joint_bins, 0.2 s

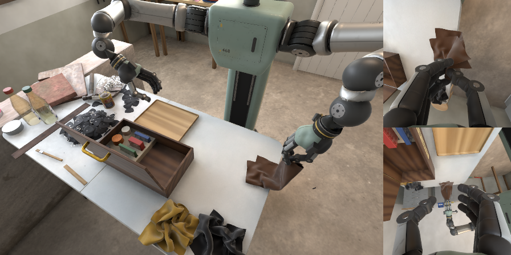R joints 115 71 -104 108 -60 48 -36, 479 -219 232, -5 74 -67, -100 -4 4, 44, tips 0 -31 145, 23 30 147, 0 30 146, -23 30 147. L joints 138 62 -133 111 -71 30 46, 480 323 168, 2 -26 -96, 2 96 -26, 0, tips 0 8 145, 23 3 144, 0 -8 150, -23 2 144. Torso joints 585. Base. Camera 945 252 729, -57 -36 -74, -49 87 -4

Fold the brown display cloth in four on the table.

128 128 128 128 128 128 128 89 128 128 128 128 128 128 128 128 128 128 128 128 125 130 125 124 128 126 121 0 128 128 128 128 128 128 128 128 128 128 128 128 128 128 128 128
